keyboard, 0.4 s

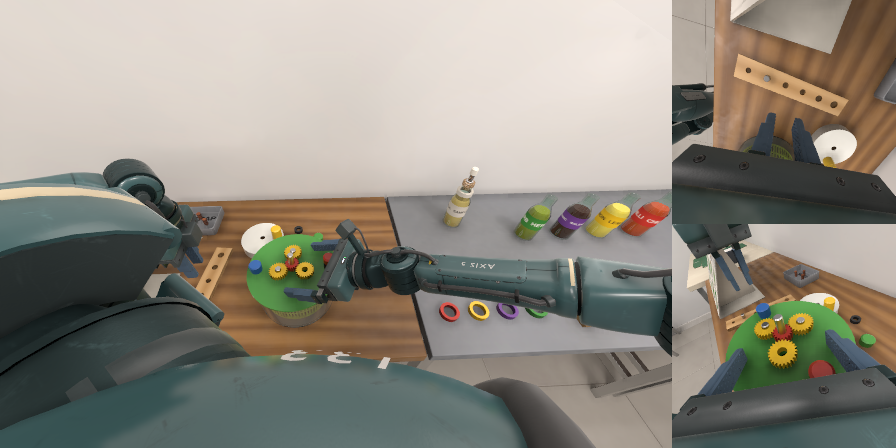R -64 439 300, -82 46 33, 37 -1 93, 110. L -293 433 302, 0 100 2, -8 -2 100, 24. Base. Head 34 46. Camera 1412, 0 72 70, 100 0 0

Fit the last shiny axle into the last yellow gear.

L> a25 f48 s33 q11
